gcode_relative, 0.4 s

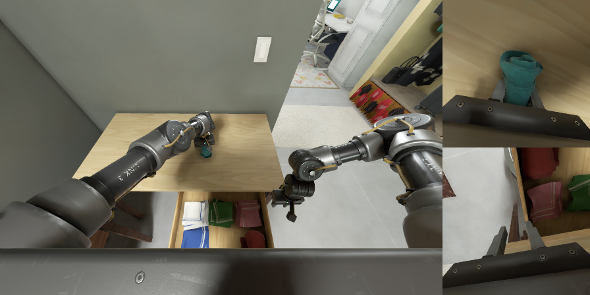R 328 -258 831, 0 0 -100, 0 100 0, 40. L 661 95 794, 9 1 -100, -19 98 -1, 34. Base. Head 0 52. Camera 125 0 1505, 61 0 -79, 0 -100 0

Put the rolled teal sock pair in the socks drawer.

T2 G91 G1 X-0.8 Y-0.4 Z3.5 A0.0 B0.0 C0.0 S33.2
